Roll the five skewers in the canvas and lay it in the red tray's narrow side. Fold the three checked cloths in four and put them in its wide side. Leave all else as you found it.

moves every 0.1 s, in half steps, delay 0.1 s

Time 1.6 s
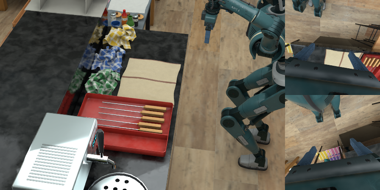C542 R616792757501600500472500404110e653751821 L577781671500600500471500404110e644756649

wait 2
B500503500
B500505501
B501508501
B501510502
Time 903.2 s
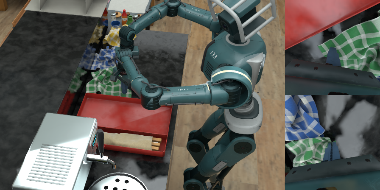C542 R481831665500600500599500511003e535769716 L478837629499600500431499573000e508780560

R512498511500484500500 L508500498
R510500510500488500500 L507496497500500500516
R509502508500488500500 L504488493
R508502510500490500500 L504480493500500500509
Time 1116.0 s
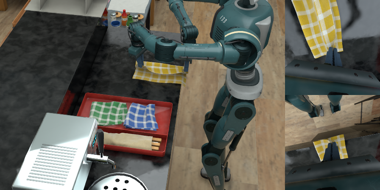C542 R554825657500600500486500401003e539760731 L497824664511599498443505418003e522752599

R498520492 L498522492
R499522494e500508490 L498526492
R497524493e500508490 L497526493
R497524493e500508490 L497524493
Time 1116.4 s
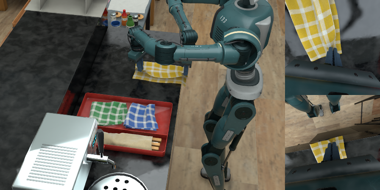C542 R553830656500600500486500401003e538762729 L497829662511599498443505418003e522754598

R499520494e500512493 L497522493
R498514496e501512496 L498518496
R499508497e501506496 L498510499
L500504500
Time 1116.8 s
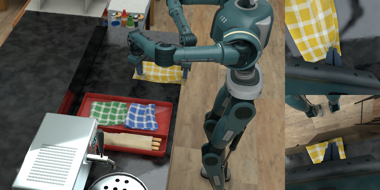C542 R553834654500600500486500401003e538764727 L496834661511599498443504418003e522757597

hold
hold
R501504503 L500506500
R499510502 L500512500
R500512500 L500516500
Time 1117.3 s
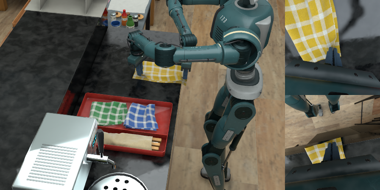C542 R553835655500600500486500401003e539765727 L496835661510599498443504418003e522757597

R501508498500500500510 L500514500500500500510
R499504497500500500506 L498508499500500500506
R499502497500500500511 L498504496500500500508
R499500494 L497504493
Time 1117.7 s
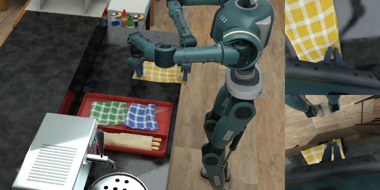C542 R553836654500600500486500401008e539766727 L496837661510599498443505418007e522758598

R498500492500500500511 L496504492500500500512
R497500491 L494504491
R497500491500500500507 L492504490500500500508
R497500491 L493504488
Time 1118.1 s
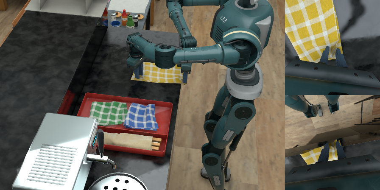C542 R553836652500600500486500401027e539766725 L495837659510599499443505418026e522758597

R498500492500500500508 L495504489498500499508
R498500492 L497504493
R499498494 L498504496
R499496497 L498500496
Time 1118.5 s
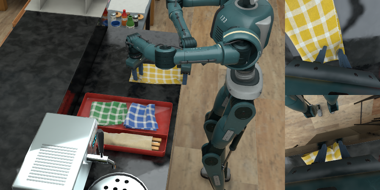C542 R552836651500600500486500401039e538766724 L494837658510599498443504418038e522758596

R500490500 L499494497
R500484500 L500486500
R500478500 L500478500
R500472500 L500470500
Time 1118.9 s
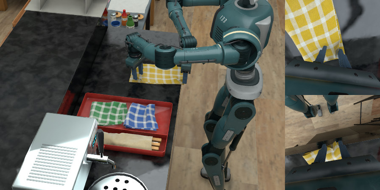C542 R552834650500600500486500401039e538765723 L494835658510599498443504418038e522758596

R500464500 L500464500
R500458500 L500458500
R500452500e499468502 L500450500e503468495
R500450500 L501450498
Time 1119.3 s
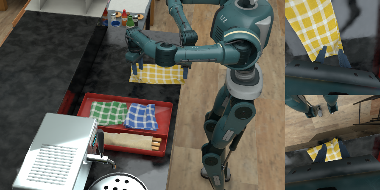C542 R552825650500600500486500401039e538761724 L494826658510599498443504418038e523754594

R500450500 L500450500
R500458500 L500458500
R500468500 L502468501
R500482500 L502484501
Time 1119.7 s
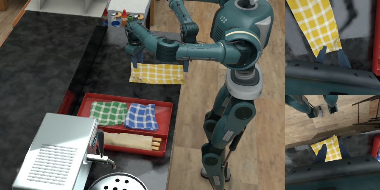C542 R552815650500600500486500401039e538755725 L494816657510599498443504418038e523748593

L500496500
hold
hold
hold
R495510511500498500504
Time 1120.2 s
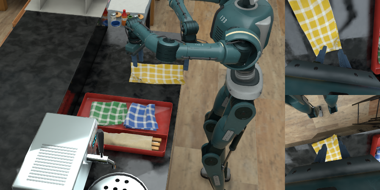C542 R552814650500600500486500401039e538754725 L494815657510599498443504418038e524747593

R488518521500494500508
R483526529500492500500
R478530536500492500505
R477534540500494500500
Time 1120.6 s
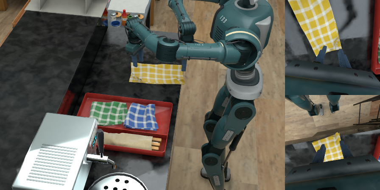C542 R549818655500600500490500400051e538756729 L494815657510599498443504418038e524748593

R476536542500494500504
R477536540500492500500
R478536536500492500505
R484534528500492500500
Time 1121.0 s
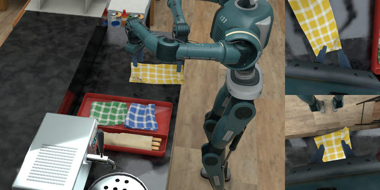C542 R544826664500600499496499400060e540760738 L494815657510599498443504418038e524748593

R487530520500494500500
R492526512
R495522504
R496520502502500501500
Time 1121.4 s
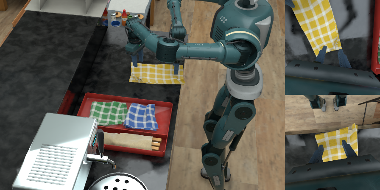C542 R542832668500600499499499400061e541764742 L494815657510599498443504418038e524748593

R499520502e499504497
R499516502e500502500
R499512502e500504500
Re500502500
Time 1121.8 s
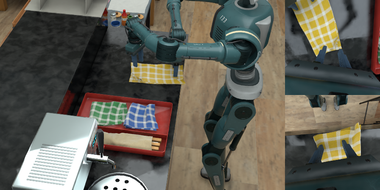C542 R541836668500600500499500400061e541765742 L494815657510599498443504418038e524747593

R500502500
R503500499500502500500
R506500499500506500500
R508500498500508500500
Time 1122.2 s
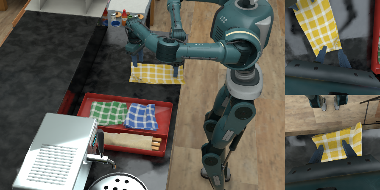C542 R542837668500600500498500400061e541765742 L494815657510599498443504418038e524747593

R511500498500508500500
R514500497500506500500
R514500497500506500500
R513500499500508500500
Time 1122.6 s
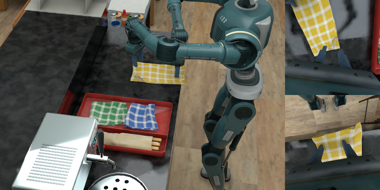C542 R544837668500600500493500400061e541766742 L494815657510599498443504418038e524748593

R513500499498508499500
R510500500498508499500
R507500500500506500500
hold
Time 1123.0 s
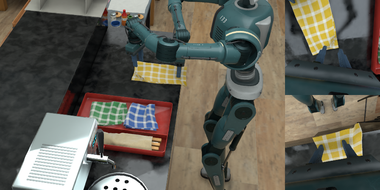C542 R546837668500600500487500401061e541766742 L494815657510599498443504418038e524748593

R501502498500502500500
hold
R500500500
hold
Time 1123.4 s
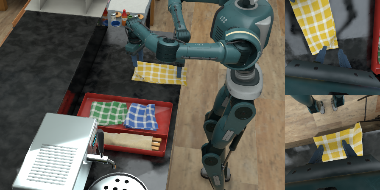C542 R547837668500600500485500401061e541767742 L494815657510599498443504418038e524747593

hold
R500496500
R500488500
R500482500
R502480501
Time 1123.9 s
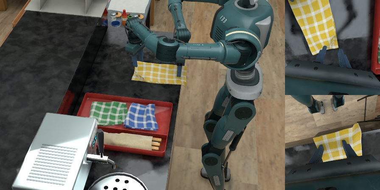C542 R547835668500600500485500401061e541766742 L494815657510599498443504418038e524748593

R501472503
R500464507
R503456514
R503452517
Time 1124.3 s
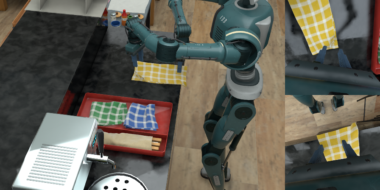C542 R547828669500600500485500401061e541763743 L494815657510599498443504418038e524747593

R503458514
R502468511
R501482506
R501494503
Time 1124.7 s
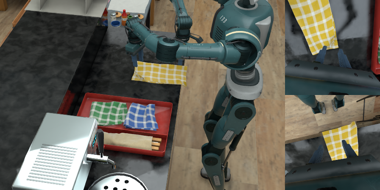C542 R547820672500600500485500401061e543758747 L494815657510599498443504418038e524748593

hold
hold
B499500500
B492502500
B478505500
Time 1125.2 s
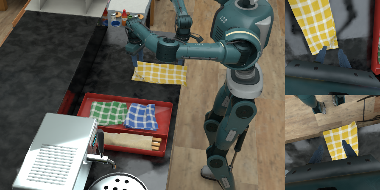C542 R548820672500600500485500401061e543757747 L494815657511599498443504418038e524748593

B463509501
B452511501
B446513501
B447513501
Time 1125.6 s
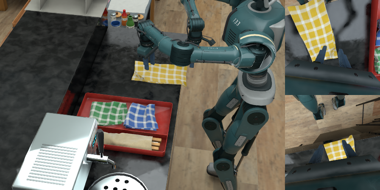C542 R564820665500600500486500401061e556758741 L511815651511599498443505418038e537748588

B452511501
B462509501
B475506500
hold
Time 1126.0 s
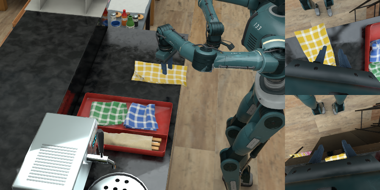C542 R584819657500600500486500401061e576757733 L530814643510599498443504418038e558748579

hold
hold
hold
hold
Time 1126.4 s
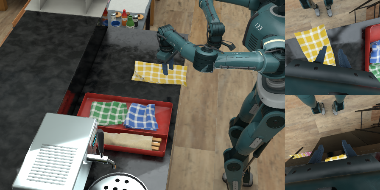C542 R583820657500600500486500401061e579757732 L530815643511599498443504418038e560747579

hold
hold
R497500505507490507500 L503500499499508509500
R493500510513480513497 L506500499498514518503
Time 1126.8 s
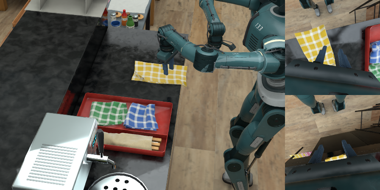C542 R584820658499600500487500401061e579757732 L530815643510600498442504418038e560747579

R489500512515478517500 L508500498498516521500
R487502515515478517500 L508500498498516521500
R487502520516478516500 L508500498498516521500
R484500523516476516500 L510500500496518519500
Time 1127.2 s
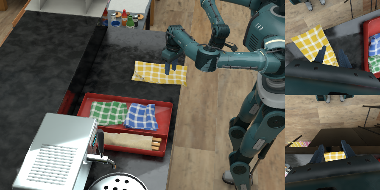C542 R581820661486598510503511401058e578754729 L532815642493600496433492426041e561745576

R481500524515476517500 L513500499496518519500
R480502525515478517497 L514500497498516521500
R480502525516478516500 L514500497498516521503
R480500525516478516500 L514500497498518521500
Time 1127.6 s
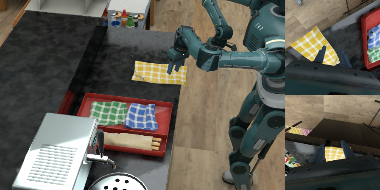C542 R577820666471594517518523404055e578750728 L535815642477597495426480436041e562742574

R482502526515478517500 L516502498496518519500e504486498
R481502528515478517500 L516502498496516519500e504482501
R480502525516478516500 L516500498498516521500e504488498
R481502524516476516496 L517500500498516521500
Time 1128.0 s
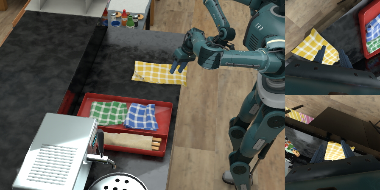C542 R573821672456587521530537412055e578747728 L538815642462592497423466446044e563739573

R483502522515476517500 L518500498498516521503
R484504520515478517496 L518500498495518521500
R486504517516478516500 L518500498495518521500
R488504514516478516500e497486486 L518500498498516521500
